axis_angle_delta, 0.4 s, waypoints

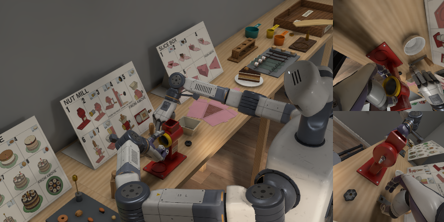R 669 -202 900, 0 0 -100, 1 100 0, 38, tips 15 20 124, 23 73 125, 6 74 125, -10 40 66, -21 39 60. L 589 -68 974, -1 -100 -1, 17 -1 99, 54, tips 15 -12 124, 24 -80 126, 6 -81 125, -10 -43 56, -22 -42 51. Base. Camera -162 987 1956, 48 -69 -55, -82 -58 1

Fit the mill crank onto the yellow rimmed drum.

right position: 0.1 0.1 -3.6; rotation: 0.00 0.00 1.00 0.5; gripper: 2.8; thumb: 0.0 1.0 -0.1; index: 0.0 -0.6 0.0; middle: 0.0 -0.4 0.0; ring: 0.0 0.0 -0.1; little: 0.0 0.0 -0.1
left position: 0.0 -0.2 0.0; rotation: 0.78 0.01 -0.63 0.2; gripper: 3.9; thumb: 0.3 -3.2 -0.7; index: -0.2 1.6 -0.3; middle: 0.0 1.6 -0.4; ring: 0.0 0.0 0.0; little: 0.1 0.0 0.1
base: 0.0 0.0 0.0
